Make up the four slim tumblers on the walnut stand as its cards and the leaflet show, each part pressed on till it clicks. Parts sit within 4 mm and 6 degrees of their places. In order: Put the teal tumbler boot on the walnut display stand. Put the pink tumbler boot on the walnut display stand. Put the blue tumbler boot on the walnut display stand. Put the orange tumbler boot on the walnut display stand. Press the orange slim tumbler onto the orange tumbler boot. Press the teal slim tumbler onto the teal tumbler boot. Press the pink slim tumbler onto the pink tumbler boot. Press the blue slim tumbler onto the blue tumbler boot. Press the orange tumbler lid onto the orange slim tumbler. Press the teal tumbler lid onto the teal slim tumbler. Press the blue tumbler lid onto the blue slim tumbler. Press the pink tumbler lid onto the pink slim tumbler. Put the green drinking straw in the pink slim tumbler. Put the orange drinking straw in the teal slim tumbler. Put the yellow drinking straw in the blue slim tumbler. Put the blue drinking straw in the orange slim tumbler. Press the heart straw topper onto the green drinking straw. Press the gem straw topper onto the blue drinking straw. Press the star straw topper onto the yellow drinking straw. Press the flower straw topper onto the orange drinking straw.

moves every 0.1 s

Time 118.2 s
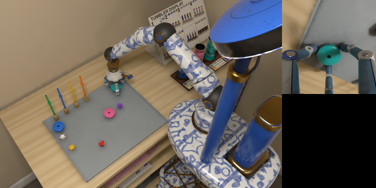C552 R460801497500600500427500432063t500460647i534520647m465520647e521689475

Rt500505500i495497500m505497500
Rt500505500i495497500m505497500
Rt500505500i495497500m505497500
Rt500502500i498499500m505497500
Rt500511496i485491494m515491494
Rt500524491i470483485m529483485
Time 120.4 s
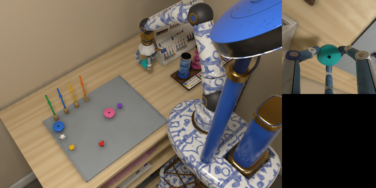C552 R505774518499600500427500432050t500467646i528517646m471517646e556665473

R546479521
R546479521
R545480521
R547481521
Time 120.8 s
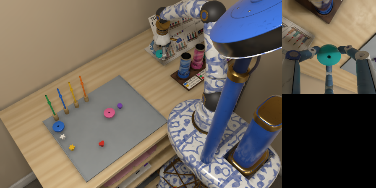C552 R524765527499600500427500432050t500467646i528517646m471517646e566661470

R548483521
R548484521
R549486520
R549487520
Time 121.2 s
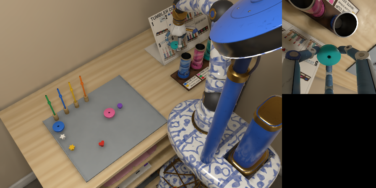C552 R545758536499600500427499432050t500467646i528517646m471517646e574660469

R549489520500500499500
R549490519
R551490519
R551490519
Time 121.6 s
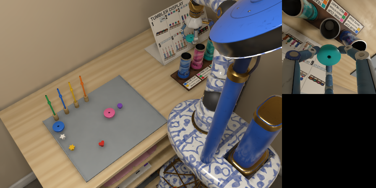C552 R566754544500600500427500432050t500467646i528517646m471517646e581661470

R551490518
R550490518
R547490517
R542493514
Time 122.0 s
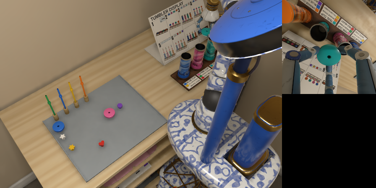C552 R587749552500600499427499432050t500467646i528517646m471517646e589665474

R533498511
R522505508
R512508505
R505505501
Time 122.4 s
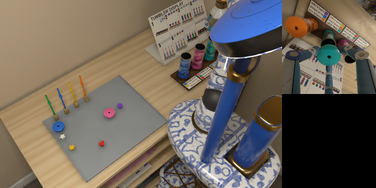C552 R597751556500600499427499432050t500467646i528517646m471517646e593669477

hold
hold
hold
R499511501
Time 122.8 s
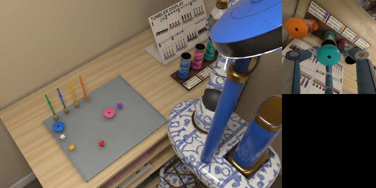C552 R598751556500600500427500432050t500467646i528517646m471517646e593669477

R498522501
R498525501
R499521501
R500516500
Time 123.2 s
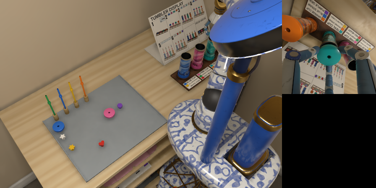C552 R597760556500600499427500432050t500467646i528517646m471517646e593671479

R500513500
R500511500
R500510500
R500511500
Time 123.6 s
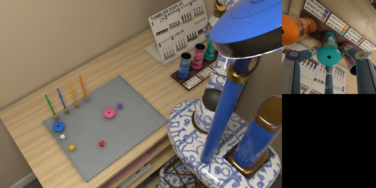C552 R597764556500600500427500432050t500467646i528517646m472517646e594672480

R500514500i463477476
hold
hold
R500506500t500524491i470483485m530483485
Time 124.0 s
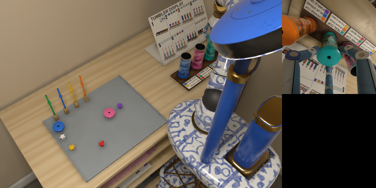C552 R597765556500600501427501432050t500467646i528516645m472516646e594672480

R500501500t500508498i489494497m511494497
R500501500t500499500i500500501m500500501
R500501500t500499500i501500500m499500500
Rt500499500i501500500m499500500
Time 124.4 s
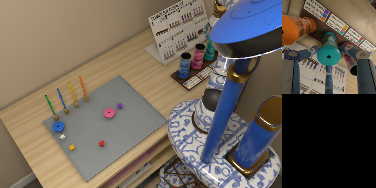C552 R597764556500600500427500432054t500464646i530517646m470517647e594672480

R500500500t500499500i501501500m499501500
R500492500t500495500i505503500m495503500
R500483499t500493500i506504500m494504500
R497481498i505503500m495503500
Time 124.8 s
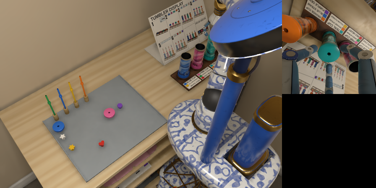C552 R597760556500600500427500432066t500459646i535520646m465520646e593671479

R491483495t500498500i502501500
R480486489500501500500
R470489482
R461492477500502500500
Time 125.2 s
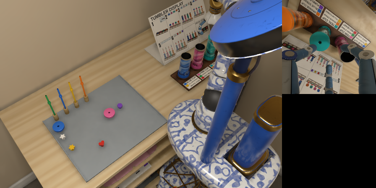C552 R590755552500600500426500433068t500458646i536521646m464521646e590666474

R456496474500502501500
R454499472500502501500
R454500472500502501500
R454502473500502501500
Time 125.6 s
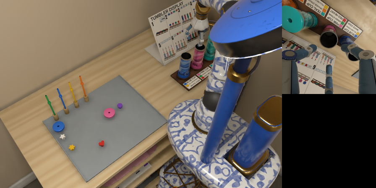C552 R568754539500600502423501436068t500458646i536521646m464521646e582658465

R454504473500502500500
R455505473500502500500
R455505473500502501500
R455506472500502501500
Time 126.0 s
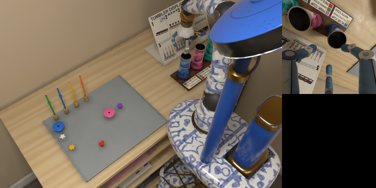C552 R549756527500600502421501438068t500458646i536521646m464521646e575655459

R455507473500503501500
R454508473
R455509473500502501500
R456509472500502501500
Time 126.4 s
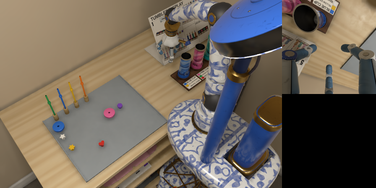C552 R530760515499600503419501441068t500458646i536521646m464521646e569654456

R456509472500502501500e489501501
R455510473500502501500
R456511473500502501500
R457511473500502501500
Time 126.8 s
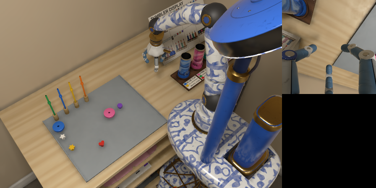C552 R511764504499600504417501444068t500458646i536521646m464521646e562655457

R460511475500502501500
R467509479
R474507484500501501500
R486504491
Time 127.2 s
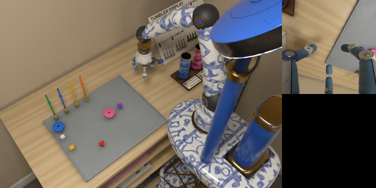C552 R498768495499600504416501445068t500458646i536521646m464521646e555657459

R496501497
hold
hold
hold
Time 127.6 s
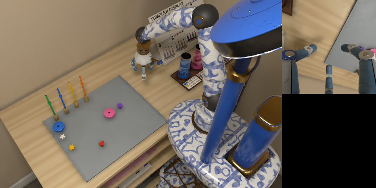C552 R498768495498600504416501445068t500458646i536521646m464521646e555657459

B500505500
B500513500
B500522500
B501530500
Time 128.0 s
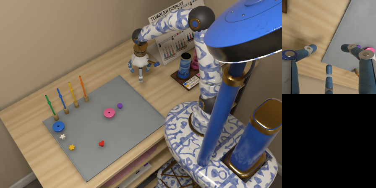C552 R493768491498600504416500445068t500458646i536521646m464521646e551657455

B501538500
R499500500 B500544500
B500548500
B500551501
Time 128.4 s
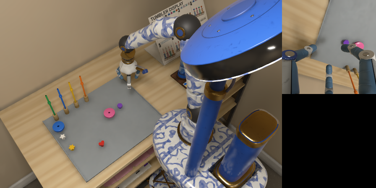C552 R478768479498600504416501445068t500458646i536521646m464521646e537657444

B500551501
B500549500
B500546500
B500541500
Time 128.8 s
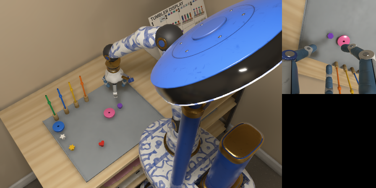C552 R462768466498600504416501445068t500458646i536521646m464521646e521657431

B501535500
B501527500
B500517500
B500508500
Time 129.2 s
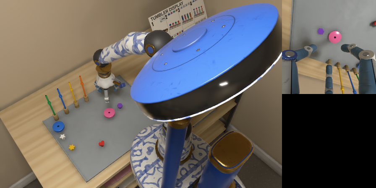C552 R454768460498600504416501445068t500458646i536521646m464521646e512657424

hold
hold
hold
hold
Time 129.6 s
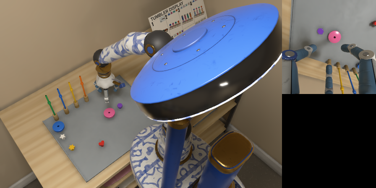C552 R454768460498600504416501445068t500458646i536521646m464521646e511657423

R491503492
R481506484500501500500
R472509476500502500500
R465511470501502501500
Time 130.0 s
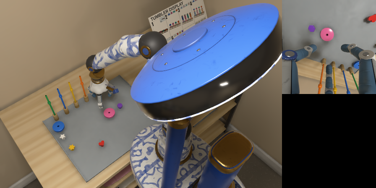C552 R445771452498600504415501447068t500458646i536521646m464521646e507658424

R461512468501502501500
R458513468500502501500
R457513470500502501500
R455513471500502501500
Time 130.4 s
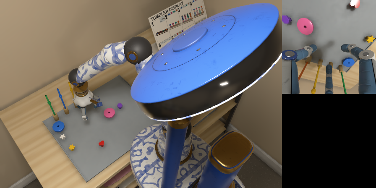C552 R428777439498600505414501449068t500458646i536521646m464521646e494663423

R454513473501502501500
R452514476501502501500
R451514482501502501500
R451514489500502502500
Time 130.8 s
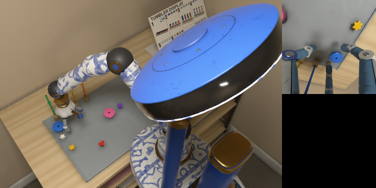C552 R407783430498600506412501452068t500458646i536521646m464521646e478673422

R453515499500502502500
R458517508501502501500
R470519512501502501500
R483519512
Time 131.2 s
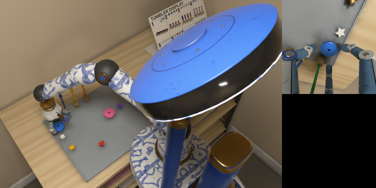C552 R392790433498600507411501455068t500458646i536521646m464521646e465688422

R494512508
hold
hold
hold
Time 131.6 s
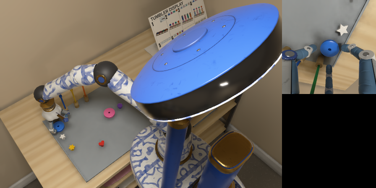C552 R391792434497600507411501455068t500458646i536521646m464521646e464691423

hold
R499509501
R498518501
R498522501
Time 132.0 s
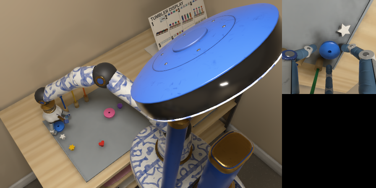C552 R390797434497600507411501455068t500458646i536521646m464521646e463693423

R499519500
R500511500
hold
hold
hold
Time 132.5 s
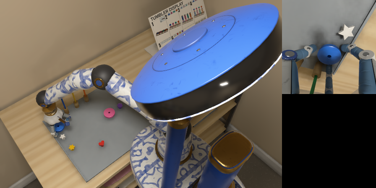C552 R390801434497600507411500455068t500458646i536521646m464521646e461696423

Rt500504500i496498500m504498500
hold
Rt500504500i496498500m504498500
Rt500504500i496498500m504497500
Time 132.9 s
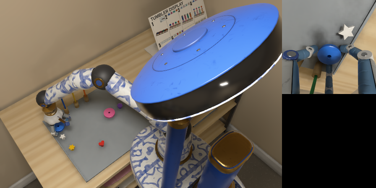C552 R390801434497600507411500455060t500462646i533519646m467519646e461696423

Ri496498500m504497500
Rt500504500i496498500m504497500
Rt500504500i499500500m501500500
Rt500510497i486492495m514492495
Rt500522492i472483486m529484486
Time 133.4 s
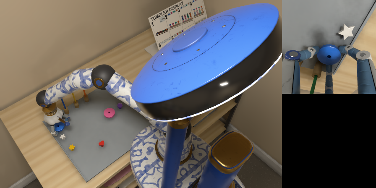C552 R390801434497600507411500455052t500466646i529517646m471517646e461696423

Rt500531486i462477476m539477476
R501494500m537478477
R501484499i463479477
R506477496m536479478
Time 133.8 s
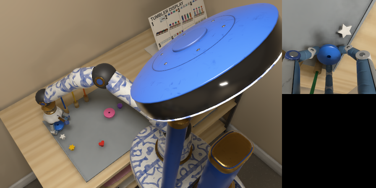C552 R390797434497600507411500455050t500467646i529516646m472516646e462694423

R514476491
R527478490
R540481492
R549483500
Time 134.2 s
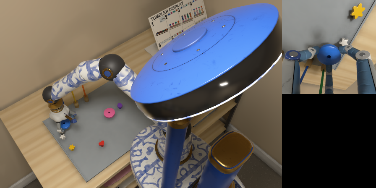C552 R401789431496600507411500454050t500467646i529516646m472517646e471681422

R551485510
R551485519
R550485524
R549485527
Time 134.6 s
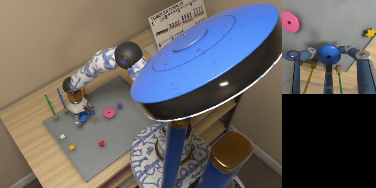C552 R424782439496600507411500454050t500467646i529516646m472517646e486668423

R548485529
R546486531
R546486532500500499500
R545486532
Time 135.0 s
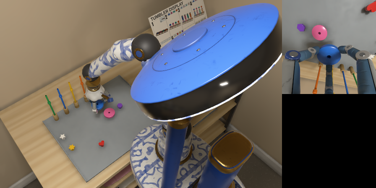C552 R444776451496600507411500454050t500467646i529516646m472517646e501660423

R545486532
R546487532
R545487531
R545487531
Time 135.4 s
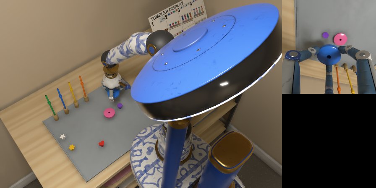C552 R463770465496600507411500454050t500467646i529516646m472517646e513656422

R546487531
R546487531
R546488529
R547489529
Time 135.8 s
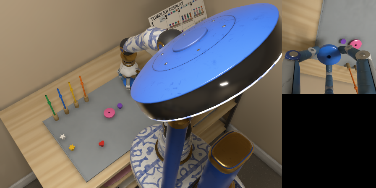C552 R483765478496600507411499454050t500467646i529516646m472517646e522654421

R547489529i462480478m536478478
R548489528e518500503
R547490527e518501504
R548490527
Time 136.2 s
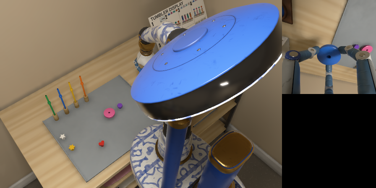C552 R503761490496600507411499454050t500467646i528517646m471516646e530654422

R549489527
R549489527
R548489526
R548489526
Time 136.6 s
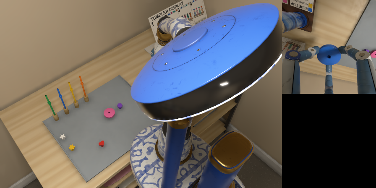C552 R523756501496600506411499454050t500467646i528517646m471516646e536656425

R548487527501500499500
R548487528
R547487528
R545488526500500499500
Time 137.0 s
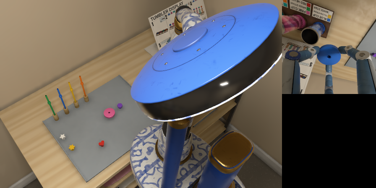C552 R543751513496600506411500454050t500467646i528517646m471516646e543660431

R541490524i464478478m537479478
R532496520
R522504514
R512507508
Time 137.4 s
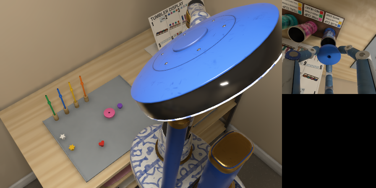C552 R555750520497600506411500454050t500467646i529517646m472516646e549665438

R505504503
hold
hold
hold
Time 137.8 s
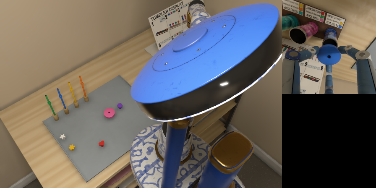C552 R556751520497600507411500454050t500467646i529517646m472516646e550666438

R498511500
R498522500
R498525501
R499521501
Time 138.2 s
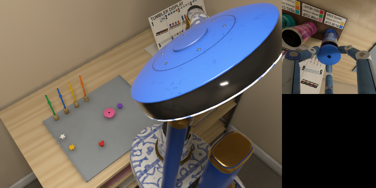C552 R555759521497600506411500454050t500467646i529516646m472516646e550668440

R499517500
R500514500
R500510500
R500509499
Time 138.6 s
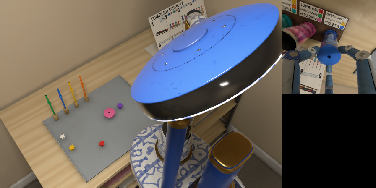C552 R555764521497600507411501454050t500467645i529517645m472516646e551669442

R500511499
R500514500
R500514500
hold
hold
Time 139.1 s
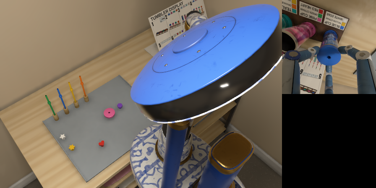C552 R555764521497600507411501454050t500467645i528516645m471516645e551669442

R500507501t500516495i480488492m521488492
R500501500t500501500i499500500m501500500
R500501500t500499500i501500500m499500500
R500501500t500499500i501500500m499500500
Rt500498500i501500500m499500500
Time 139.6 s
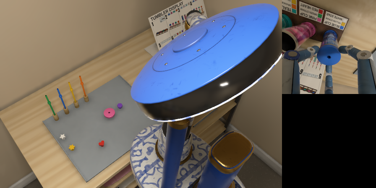C552 R555764521497600507411501454055t500464646i530518645m469517646e551669442

R500499500t500498500i501501500m499501500
R500492500t500494500i505503501m495503500
R499483499i506504501m495504500
R497478497t500496501i505503501
